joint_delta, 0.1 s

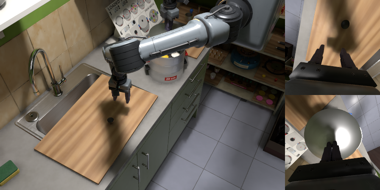R joints 102 19 -111 113 -70 3 117, 398 -64 272, 0 0 -100, -91 42 -1, 7. L joints 87 58 -124 102 -55 -8 57, 409 364 119, 0 0 -100, 96 27 0, 53. Torso joints 665. Base. Camera -164 1062 1138, 36 -56 -74, -85 -53 -1

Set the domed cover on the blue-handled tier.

R481443511485500491543493 L461530515419528527401500 T499 B500500500
